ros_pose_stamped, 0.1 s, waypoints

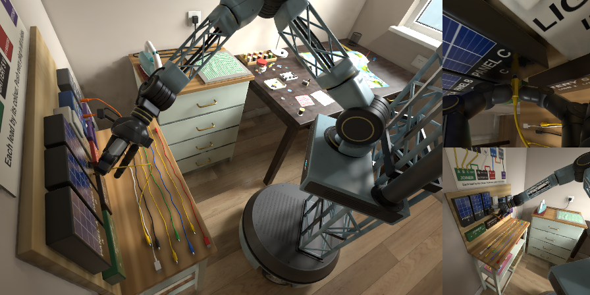R 717 494 997, 12 89 -44, 46 -44 -77, 5, tips 0 -17 157, 30 118 163, 0 12 159, -30 114 166. Base. Camera 335 702 1519, 18 -64 -75, -92 -37 10
pose: {position: {x: 0.7166, y: 0.4942, z: 0.9975}, orientation: {x: -0.830, y: -0.172, z: -0.177, w: 0.499}}
gripper: {position: 0.0055}
thumb: {thumb_x: 0.0000, thumb_y: -0.0168, thumb_z: 0.1569}
index: {index_x: 0.0303, index_y: 0.1180, index_z: 0.1629}
middle: {middle_x: 0.0000, middle_y: 0.0120, middle_z: 0.1587}
ring: {ring_x: -0.0303, ring_y: 0.1135, ring_z: 0.1657}
base: {forward: 0.0000, left: 0.0000, turn_left: 0.000}

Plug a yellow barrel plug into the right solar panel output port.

pose: {position: {x: 0.7198, y: 0.5002, z: 0.9971}, orientation: {x: -0.828, y: -0.179, z: -0.174, w: 0.503}}
gripper: {position: 0.0000}
thumb: {thumb_x: 0.0000, thumb_y: -0.0048, thumb_z: 0.1500}
index: {index_x: 0.0303, index_y: 0.1091, index_z: 0.1689}
middle: {middle_x: 0.0000, middle_y: -0.0069, middle_z: 0.1476}
ring: {ring_x: -0.0303, ring_y: 0.1033, ring_z: 0.1724}
